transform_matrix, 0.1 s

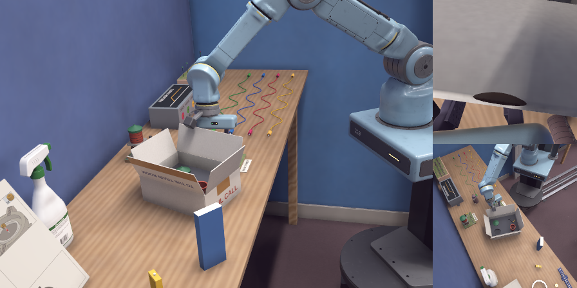R 651 -37 63, 10 19 -98, 85 -52 -2, 43. Base. Camera 928 1112 642, -23 -87 -44, -95 29 -8
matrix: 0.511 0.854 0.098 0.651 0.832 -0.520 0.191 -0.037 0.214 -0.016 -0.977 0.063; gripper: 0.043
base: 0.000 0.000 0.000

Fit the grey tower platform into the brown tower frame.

matrix: 0.511 0.854 0.100 0.650 0.833 -0.520 0.188 -0.037 0.212 -0.013 -0.977 0.056; gripper: 0.036
